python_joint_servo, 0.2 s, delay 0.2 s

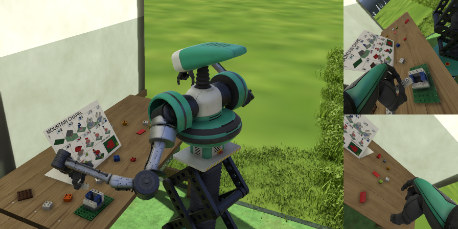R joints 23 60 13 117 75 -94 0, 440 -349 1093, 0 0 -100, 92 39 0, 49, tips 15 3 124, 15 91 125, 7 44 74, -10 40 66, -22 39 59. L joints -33 41 60 102 92 -99 -77, 229 527 908, -1 0 -100, -60 80 0, 4, tips 18 -33 107, 18 -59 108, 6 -45 63, -11 -43 56, -22 -42 51. Torso joints 284. Base. Camera -830 1089 1798, 62 -65 -43, -71 -70 3
right.servo_j([0.400, 1.040, 0.229, 2.048, 1.302, -1.637, -0.002])
right.gripper.move(0.049)
right.move_thumb(0.015, 0.003, 0.124)
right.move_index(0.015, 0.091, 0.125)
right.move_middle(0.007, 0.044, 0.074)
right.move_ring(-0.010, 0.040, 0.066)
right.move_little(-0.022, 0.039, 0.059)
left.servo_j([-0.580, 0.711, 1.050, 1.783, 1.608, -1.734, -1.340])
left.gripper.move(0.004)
left.move_thumb(0.018, -0.033, 0.107)
left.move_index(0.018, -0.059, 0.108)
left.move_middle(0.006, -0.045, 0.063)
left.move_ring(-0.011, -0.043, 0.056)
left.move_little(-0.022, -0.042, 0.051)
torso.move(0.284)
base.move(0.000, 0.000, 0.000)

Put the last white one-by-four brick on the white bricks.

right.servo_j([0.397, 1.039, 0.230, 2.049, 1.301, -1.636, -0.002])
right.move_thumb(0.015, 0.004, 0.125)
right.move_little(-0.021, 0.038, 0.059)
left.servo_j([-0.678, 0.764, 0.883, 1.711, 1.654, -1.699, -1.696])
left.gripper.move(0.000)
left.move_thumb(0.018, -0.040, 0.103)
left.move_index(0.020, -0.050, 0.104)
left.move_middle(0.006, -0.044, 0.064)
